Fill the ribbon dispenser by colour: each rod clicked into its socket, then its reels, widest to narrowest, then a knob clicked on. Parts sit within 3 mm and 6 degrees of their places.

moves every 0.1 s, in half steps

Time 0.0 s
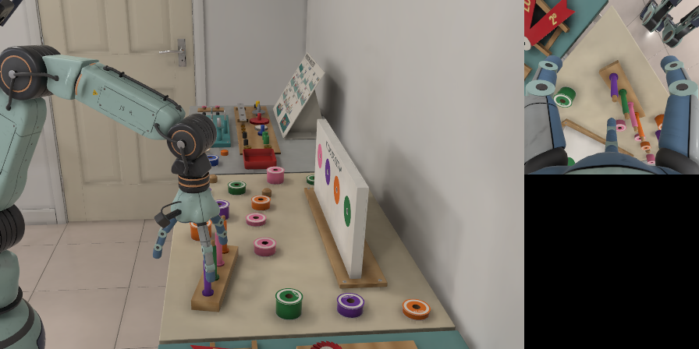C523 R470650503501600499460501592142t500418647i571541647m429541647e391564528

hold
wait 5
R500494500
R500482500e499484498
R500470500e498468497
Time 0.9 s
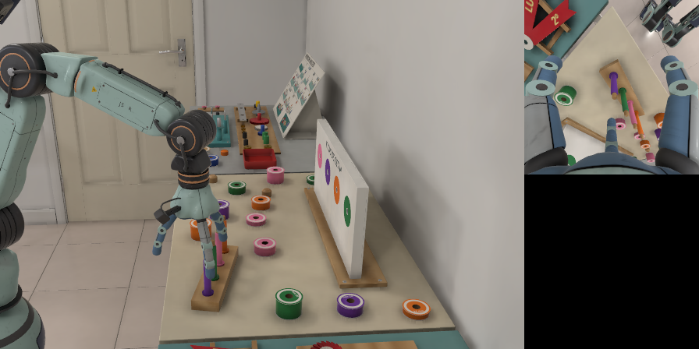C523 R470647503501600499460501592142t500418647i571541647m429541647e390563528

R500460500e498460497
R500454500e496460498
R500452500e496460498
R501458502e499460498
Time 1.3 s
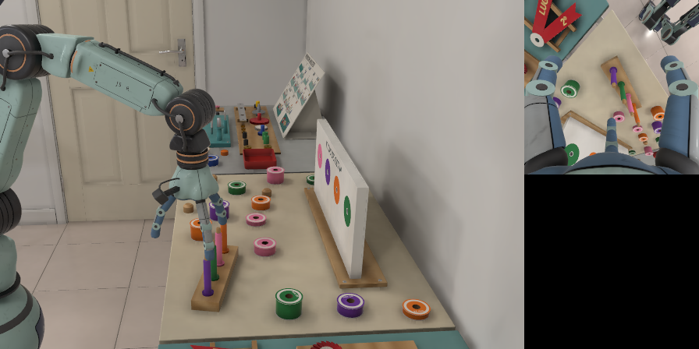C523 R470637503501600499460501592142t500418647i571541647m429541647e390554528

R503458501e499460498
R503460501e499460498
R500460500e499460498
R500458500e499458498
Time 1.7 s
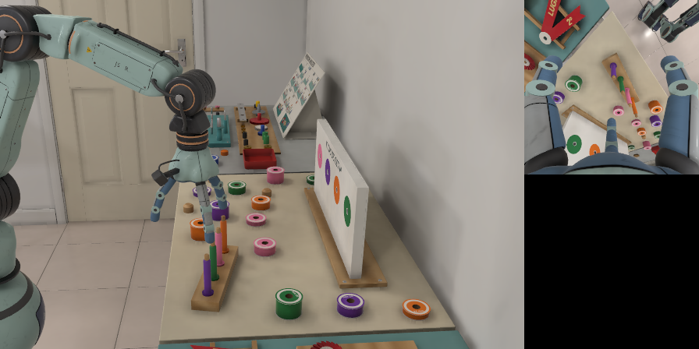C523 R471628503501600499460501592142t500418647i571541647m429541647e390545527

R500458500e499456498
R503460501e500456500
R503458501e499454498
R500456500e499452498
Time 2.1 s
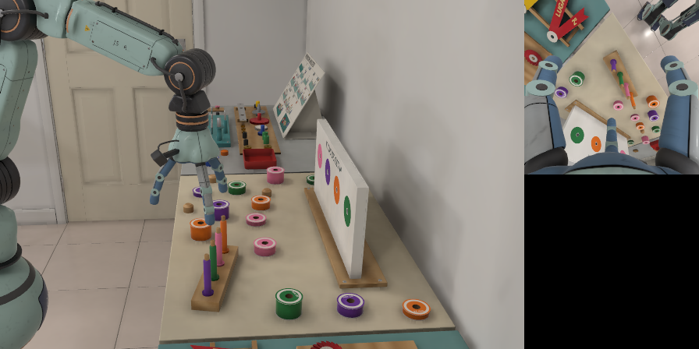C523 R471618503501600499460501592142t500418647i571541647m429541647e390536527

R500456500e499450498
R500462500e501450497
R500464500e502448496
R500474500e505450497
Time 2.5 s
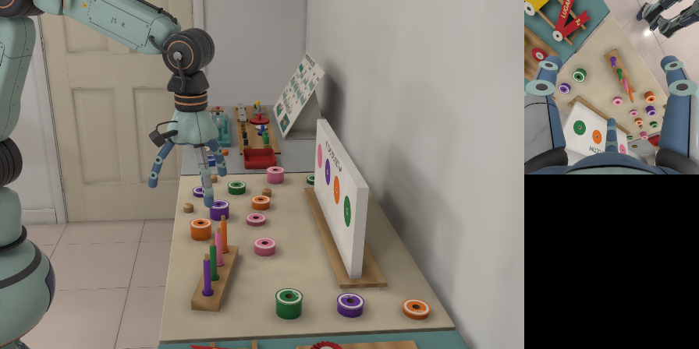C523 R471610503501600500460501592142t500418647i571541647m429541647e390525527

R499488498e503468498
R497502499
R494504499
hold
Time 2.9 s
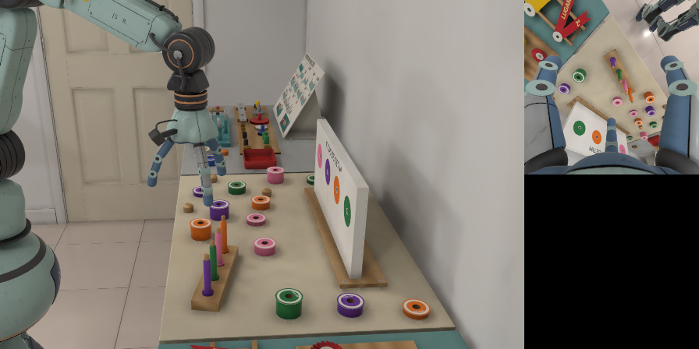C523 R470610503501600499460501592142t500418647i571541647m429541647e391521526

hold
hold
B503501497
B510505485
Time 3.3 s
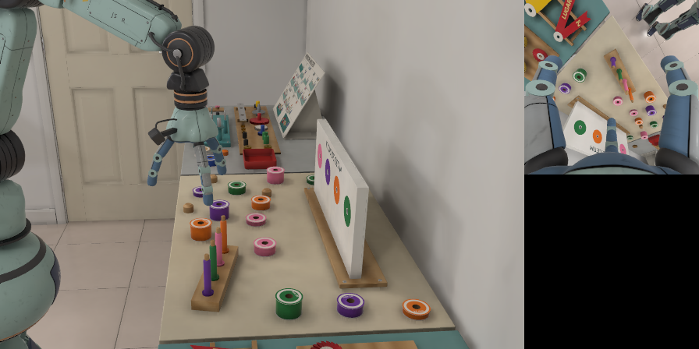C523 R470610502501600499460501592142t500418647i571541647m429541647e391521526

B522510468
B533514451
B541517440
B545518436
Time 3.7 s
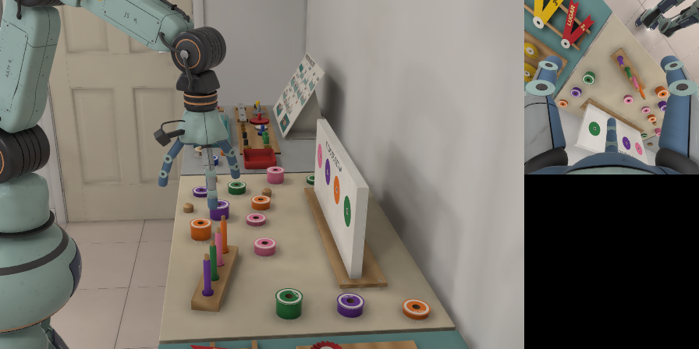C523 R476610498501600499475501597142t500418647i571541647m429541647e400521532

B545518436
B540516442
B532513453
B521509468
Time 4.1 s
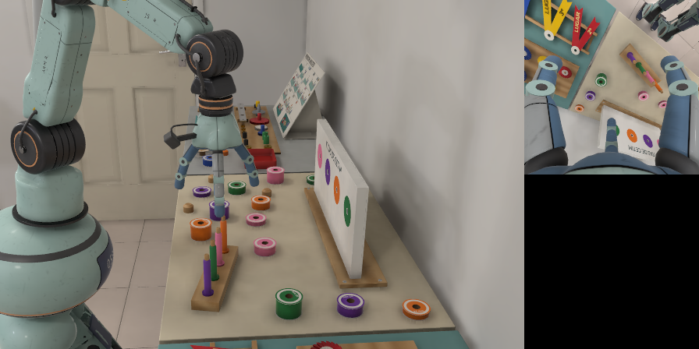C523 R483610492500600499491501600142t500418647i571541647m429541647e413521539

B509504486
hold
hold
hold
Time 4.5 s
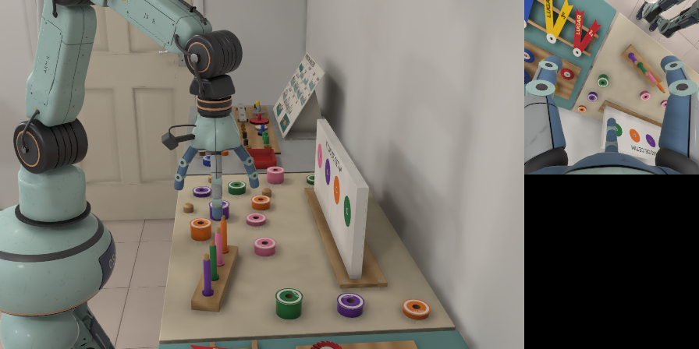C523 R482610491501600499492501600142t500418647i571541647m429541647e415521539

hold
hold
hold
hold
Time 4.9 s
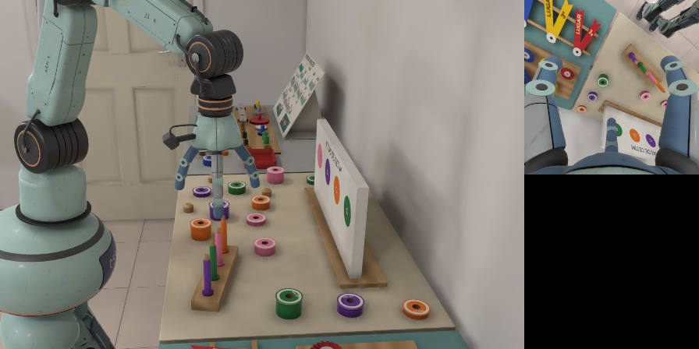C523 R482610491500600499492501600142t500418647i571541647m429541647e415521539

R499498506t500511500i491495500m509495500
R497502514t500512500i490494500m510494500
R491534527t500511499i491495499m509495499
R484568539t500507499i491495499m509495499
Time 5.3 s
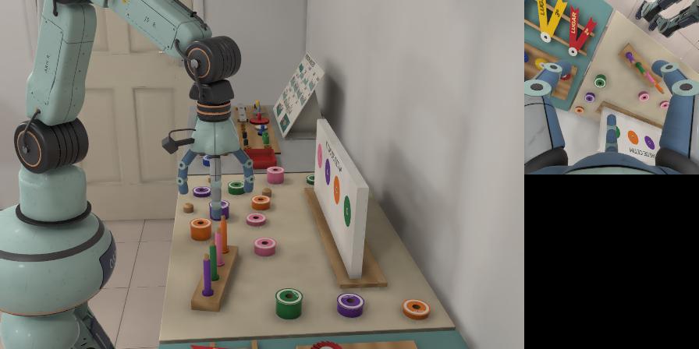C523 R481615495500600499492501600122t500431647i560534647m440534647e414520541

R481588548t500506500i490494500m510495500
R479596552503502501500t500505500i489494500m511494500
R480596553t500506500i489494500m511494500
R481590548500500500500t500507500i490494500m510494500
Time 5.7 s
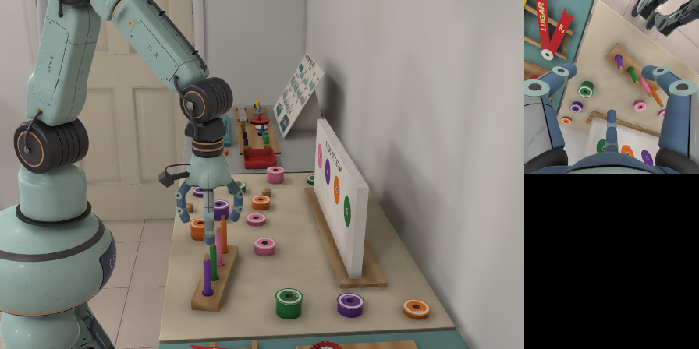C523 R477636506500600500493500600097t500439646i547527647m453527647e416521541

R484574534t500508500i490494500m510494500
R489556519t500508500i490494500m510494500
R495536508t500509500i490494500m510494500
R498522501t500509500i496498500m504497500
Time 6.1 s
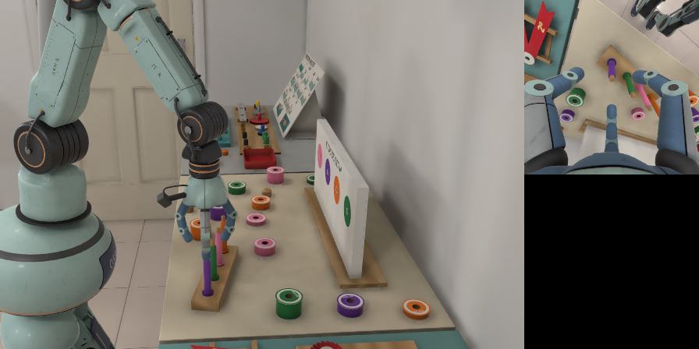C523 R475647510500600500492500600072t500450647i535520647m465520647e421523540

R500510500t500511500i496498500m504497500
Rt500512500i496498500m504498500
Rt500503500i495497499m505497499
Rt500514497i479488493m521488493
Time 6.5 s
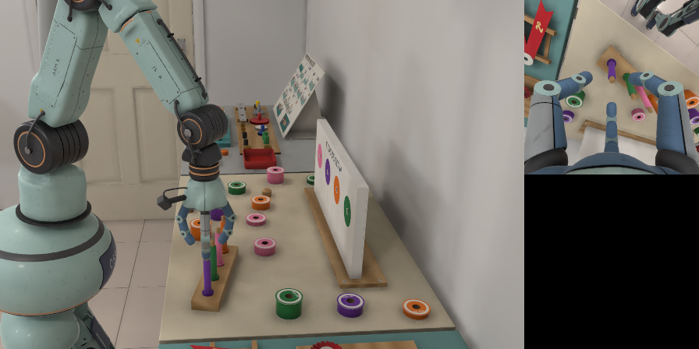C523 R475647510500600500492500600057t500460646i530518646m470517646e422523540

Rt500506499i494496499m506496499
Rt500518495i483490493m517491493
Rt500497501i511506503m489506503
Rt500494502
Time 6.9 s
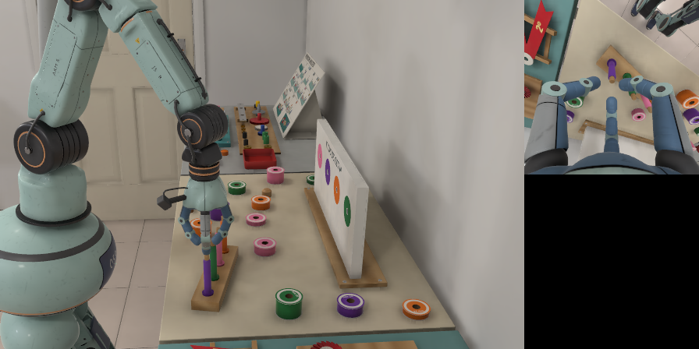C523 R475647510500600500492500600038t500470645i522513644m478513644e422523540

hold
Rt500500501i500500501m500500501
R502512499t500511501i491495501m509495501
R502530499t500509500i493496500m507496500
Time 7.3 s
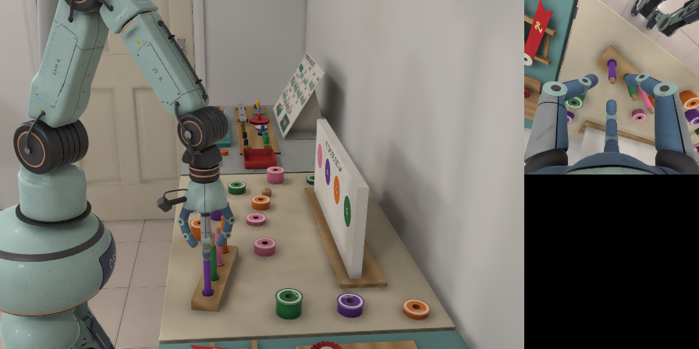C523 R475649510500600500492500600041t500472647i525514647m475514647e422523540

R500556500t500511496i487492495m514492495
R500580500t500502499i498499499m502499499
R500582500t500513495i485491493m515492493
R499568498t500498502i503502502m497502502
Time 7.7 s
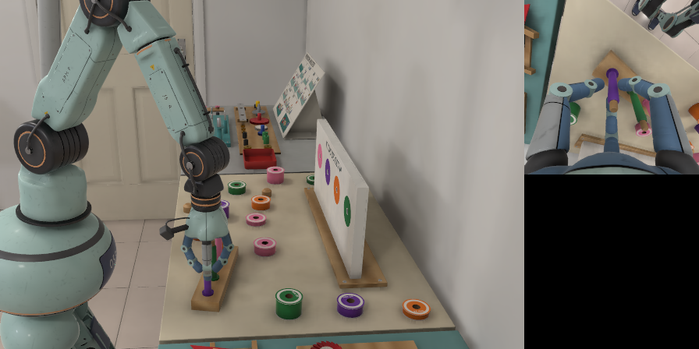C523 R475665510500600500492500600017t500482643i514508643m486508643e432530534

R497548499t500509497i487493495m513493495
R498532501t500494503i507504504m493504504
R501516502
R500506500t500493503i509506504m490506504
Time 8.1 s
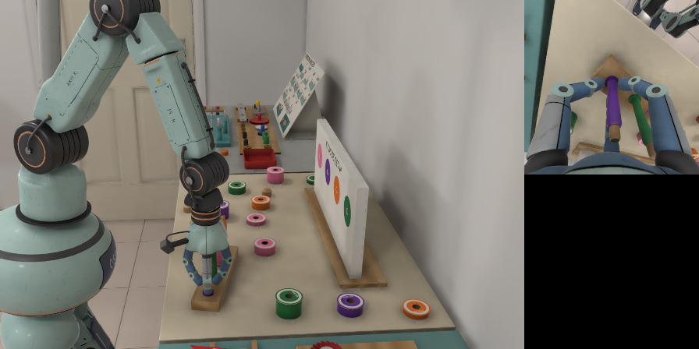C523 R475671510500600500492500600027t500478646i518510646m482510646e438534532

Rt500498501i504502502m496502502
Ri501501500
hold
hold
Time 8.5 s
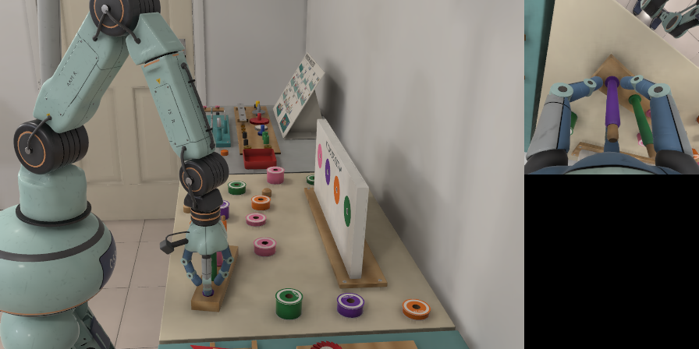C523 R475671510500600500492500600031t500476647i520512646m480512647e438534532

Rt500505500i496498500m506497499
hold
Rt500505500i496498500m505497500
Rt500505500i496497500m504497500
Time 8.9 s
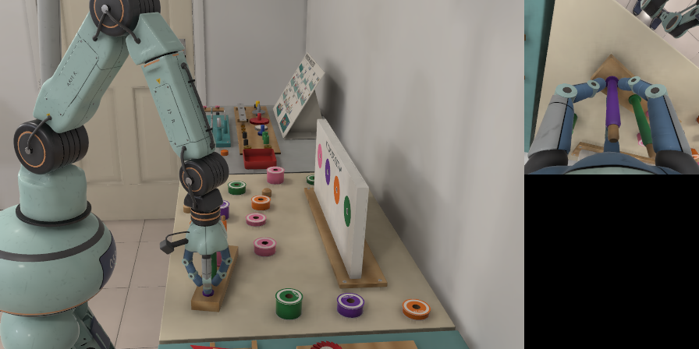C523 R475671510500600500492500600020t500482647i516510646m485509647e438534532

Rt500505500i496497500m504497500
Rt500505500i496497500m505497500
Rt500505500i496498500m505498500
Rt500501499i498499499m502499499
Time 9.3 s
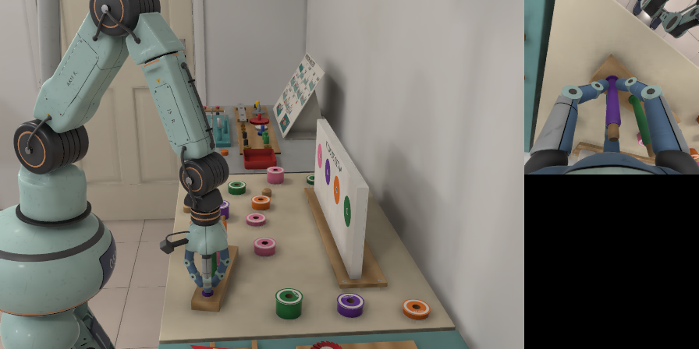C523 R475671510500600500492500600012t500487647i513508647m488507648e438534532

Rt500506497i492495496m508495495
Rt500510494i486492492m514492491
Rt500513493i483491489m517491489
Ri484491490m516491490
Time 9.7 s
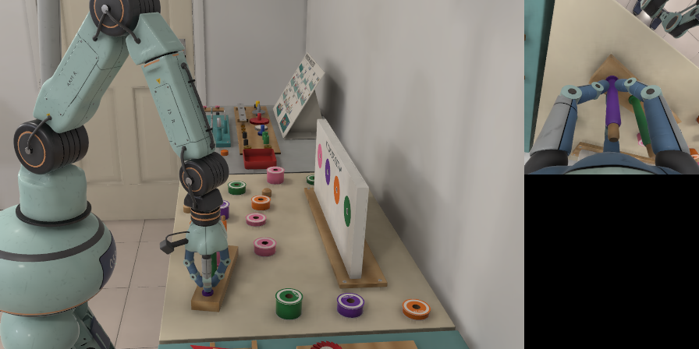C523 R475671510500600500492500600010t500488646i512507646m489506646e438534532

hold
hold
R500482500
R502466499
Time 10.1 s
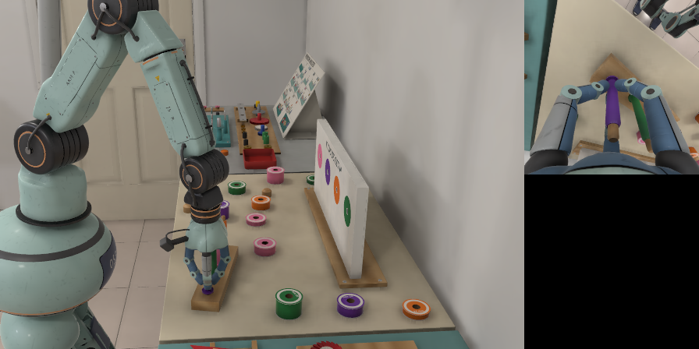C523 R475669510500600500492500600010t500488646i512507646m489506646e437533532

R508462495498504497500
R518464491495510492500
R540468484488524481500
R561476480483538470500
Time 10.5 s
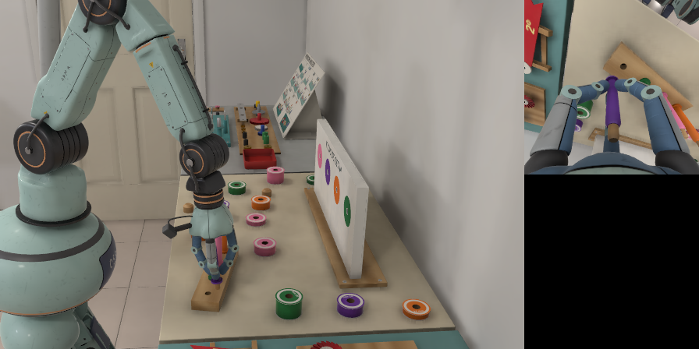C523 R482661507510599493506506600010t500488646i512507646m489506646e432529535

R568480487486546464500
R565480498493548459500
R560480512502550458500
R553480523508552457500
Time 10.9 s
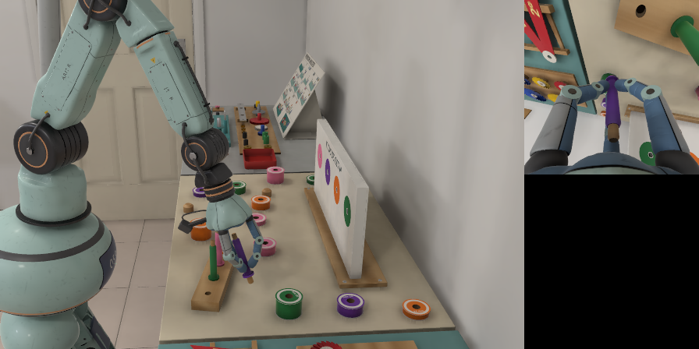C523 R496657508535592483543501590010t500488646i512507646m489506646e430528539

R545484533515550460500
R540486541518548462500
R537488550527548464500
R531490556532546465500
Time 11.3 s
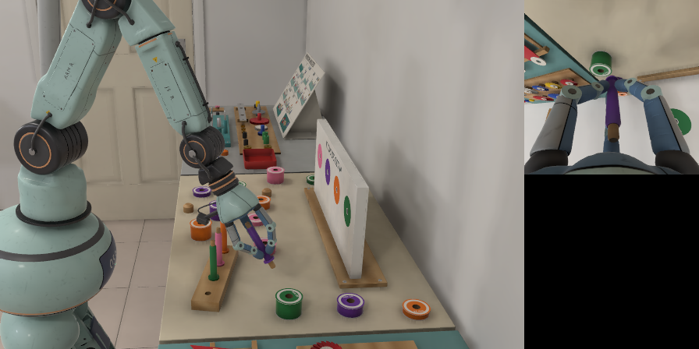C523 R505654517552583481569472567010t500488646i512507646m489506646e430527543

R525492558535544466500
R519494559536544467500
R515496560540544470500
R513498561542542473500
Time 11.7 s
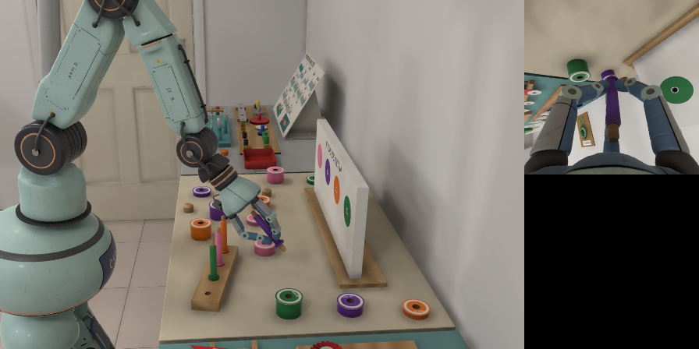C523 R509652530565574484575440529010t500488646i512507646m489506646e432527547

R511500562545540474500
R508502561546540475500
R506502561547540477500
R506502561549538476500m516493490
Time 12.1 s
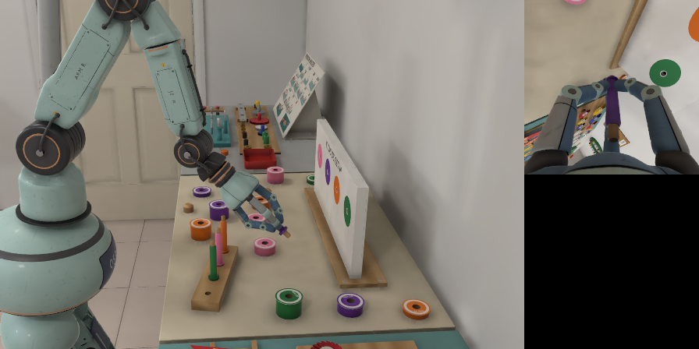C523 R511652544574566488564425483010t500488646i512507646m489506646e435529552

R508504561549536476500
R509506563549534476500
R512504566550534475500
R513502568552532474500
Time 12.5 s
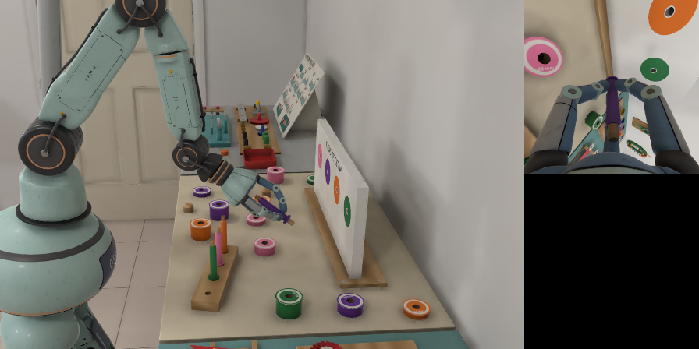C523 R513653558582556491541430441010t500488646i512507646m489506646e440533559

R515502571553528471500
R519500574553524468500
R522498579553520468500
R525496584552516466500
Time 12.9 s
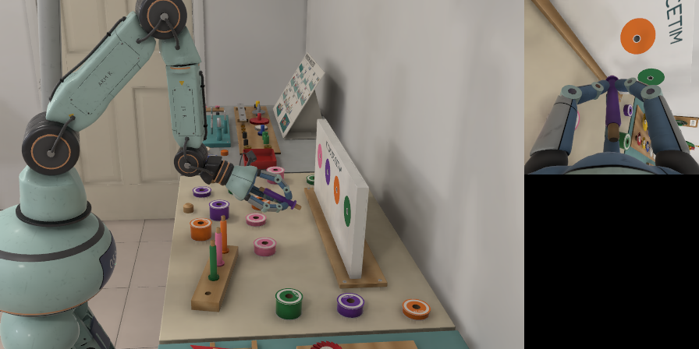C523 R518652575592539495515455412010t500488646i512507646m489506646e448540570

R524494589553510464500
R524492594552504462500
R524490594549498461500
R523488587543494463500
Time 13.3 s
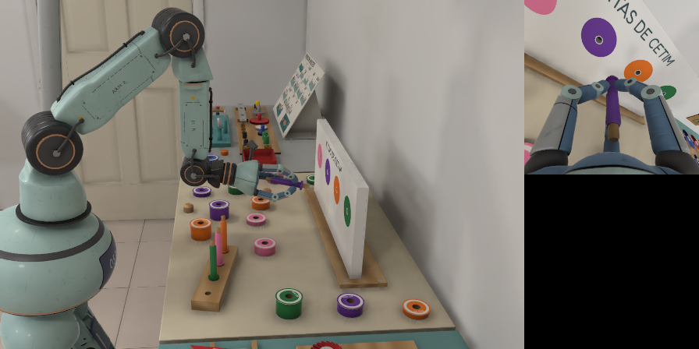C523 R523649595599513504505488401010t500488646i512507646m489506646e454553585

R523490566531494471500
R525494543519494481500
R525496520
R520500506
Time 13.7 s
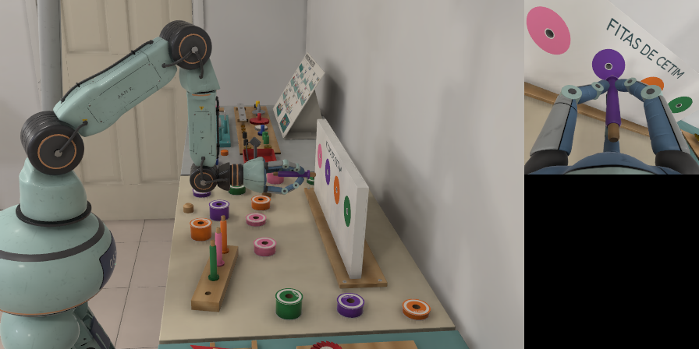C523 R528647604600501508508500400010t500488646i512507646m489506646e457561590

R512500500500500500500
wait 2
R500500500
hold
Rt500511494i483491489m515492491
hold
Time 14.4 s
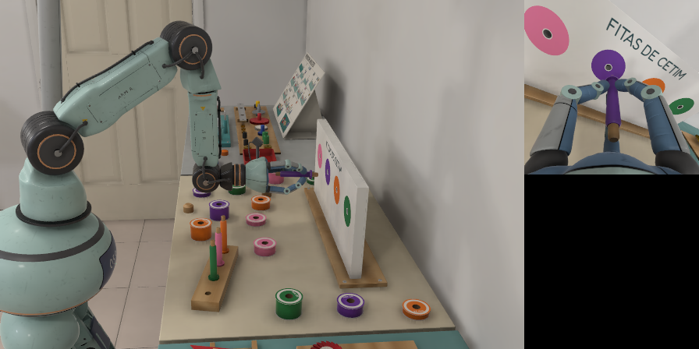C523 R529647604600501507508500400010t500488646i512507646m489506646e458561590

hold
R504500502
R508498505
R507498507
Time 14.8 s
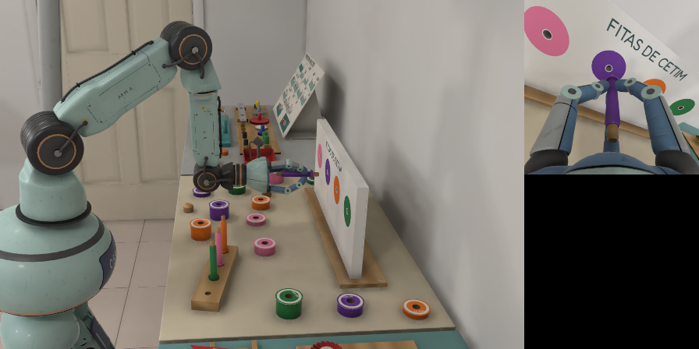C523 R530647604600501507507500400010t500488646i512507646m489506646e458561590

R508498509
R508498509
R508498509
R509498506
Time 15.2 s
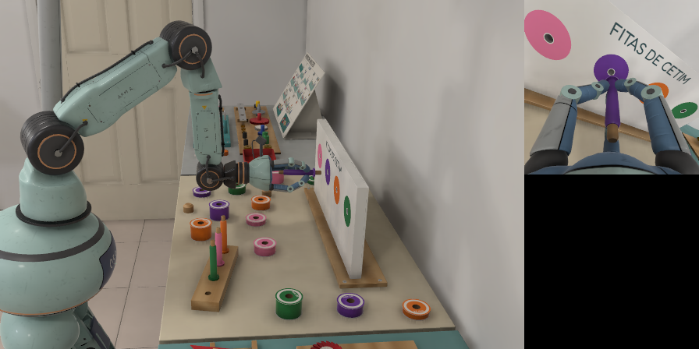C523 R532647606600501507507500400010t500488646i512507646m489506646e457561591

R509498503
R513498501
R513500501
R512502500
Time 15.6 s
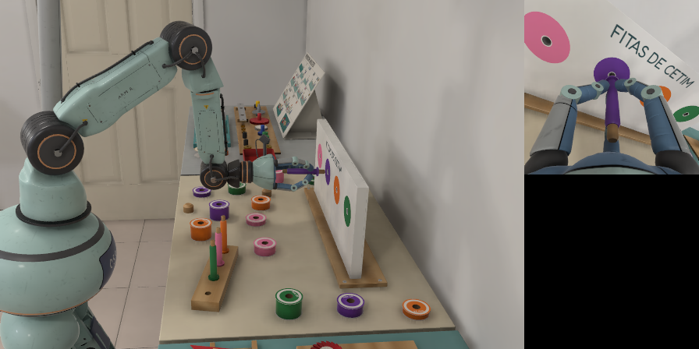C523 R534646607600501507507500400010t500488646i512507646m489506646e458561590

R512500500
R517500501
R523500502
R523500502
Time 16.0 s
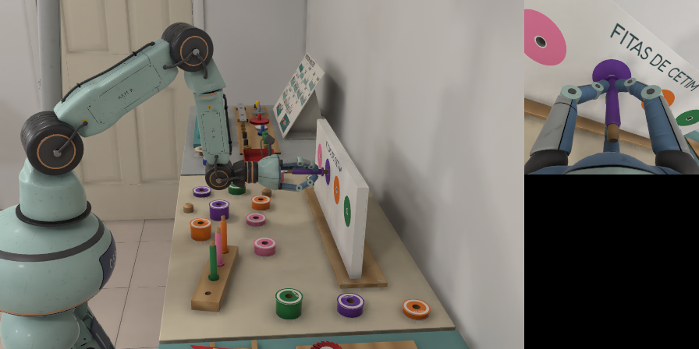C523 R538646607600501507507500400010t500488646i512507646m489506646e459562589

R520500501
R518500503
R518500503
R523500502
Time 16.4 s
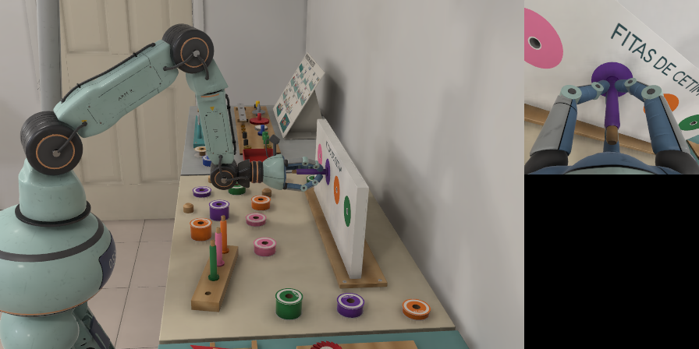C523 R541647607600501508508500400009t500488645i512507645m489506646e459563589

R529500500
R533500503t500511495i486491492m516491491
R530500502
hold
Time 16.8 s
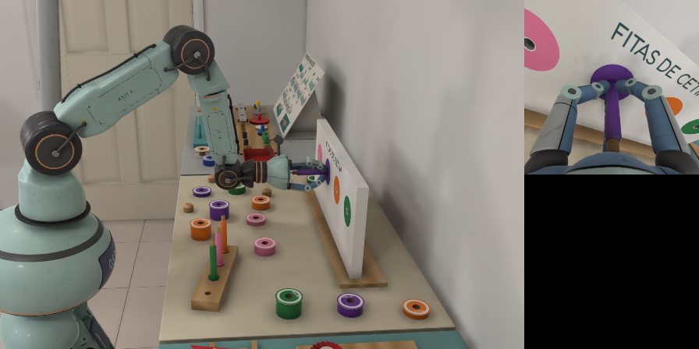C523 R543647607600501507507500400009t500488645i511507645m488504645e460564588

R523498502502498499500
hold
hold
R518498503
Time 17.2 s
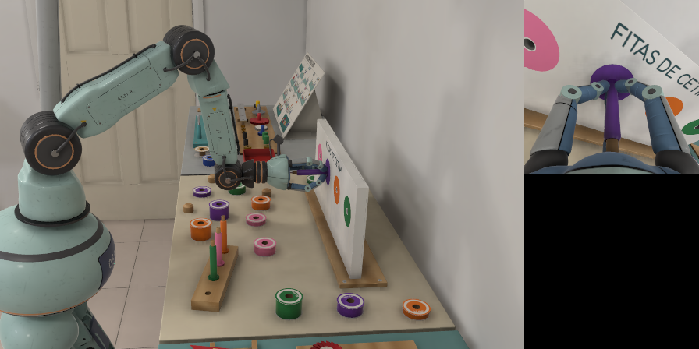C523 R543647607600501508508500400009t500488646i511507645m488504645e460564588

R513498501
R506498501
R500498500
R497500499
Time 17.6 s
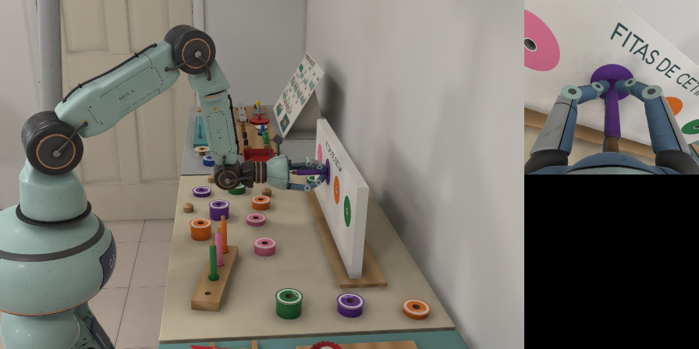C523 R543647607600501508508500400010t500488646i511507645m488504646e460563588

R496500500
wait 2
Rt500509496i488493494m513495493
R494498499t500503499i496497498m505498498
R477498498t500499500i501500500m499500500
R455498496t500497500i503502500m498502500
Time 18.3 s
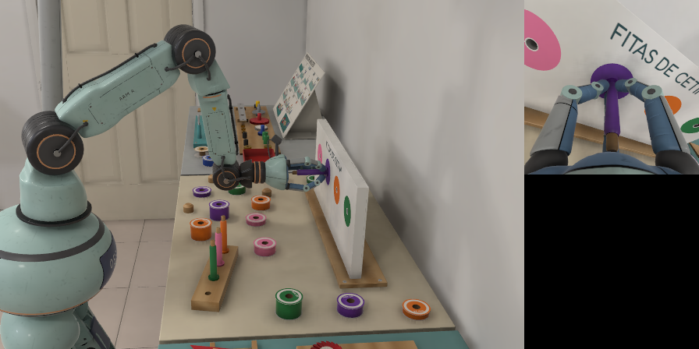C523 R541647607600501508508500400012t500487647i513508646m487504647e460563589

R429498496t500495499i504503499m496503499
R414500496t500490499i508505500m493506499
R420498494502502503500t500492500i505503501m494506500
R434496493507502507500
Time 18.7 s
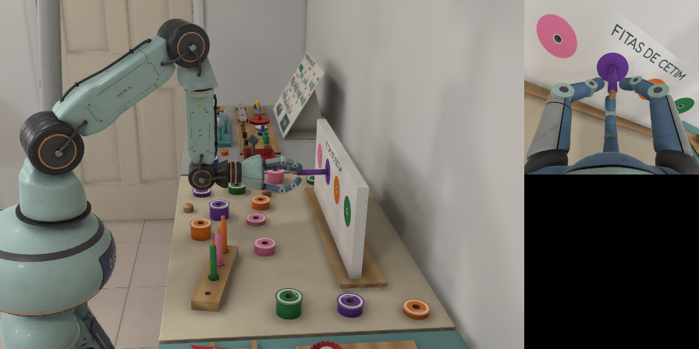C523 R525646606600502508508501400028t500478646i519512646m481509646e455559592

R434492483520504520500i501500501m499502501
R436488470533508533500
R443488456540514543500
R454494447542516547500
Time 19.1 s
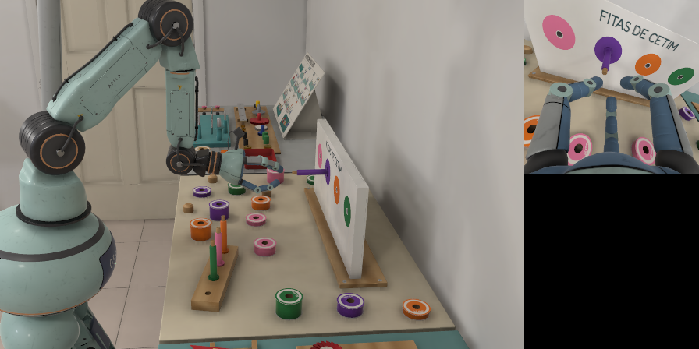C523 R511645600597523506500523403031t500477646i520512647m479511647e445545588

R464500440540518551500
R472504437536520553500
R474502438530516557500
R477502439520508561500
